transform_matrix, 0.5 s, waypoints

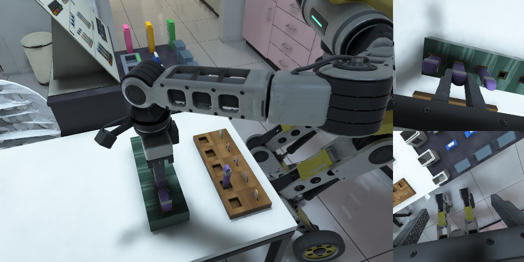R 388 -111 331, 0 0 -100, 0 -100 0, 110. L 515 349 92, 0 0 -100, 30 -95 0, 23. Base. Camera 440 732 541, -1 -75 -67, -100 2 -1
right matrix: 1.000 -0.002 0.000 0.388 -0.002 -1.000 0.001 -0.111 0.000 -0.001 -1.000 0.331; gripper: 0.110
left matrix: 0.955 0.297 0.000 0.515 0.297 -0.955 0.000 0.349 0.000 0.000 -1.000 0.092; gripper: 0.023
base: 0.000 0.000 0.000

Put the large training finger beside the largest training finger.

left matrix: 0.955 0.297 0.001 0.515 0.297 -0.955 0.002 0.349 0.002 -0.001 -1.000 0.084; gripper: 0.038
